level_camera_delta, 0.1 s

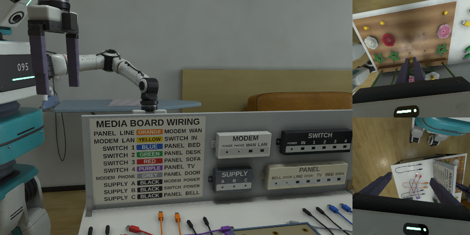R -268 85 667, 0 100 0, 13 0 99, 128. L -96 393 1070, 2 99 -14, 98 0 18, 13. Base. Camera 538, 0 23 97, 100 -2 0

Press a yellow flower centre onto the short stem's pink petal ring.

R500500500500500500500 L502483449499500500487 B500500500
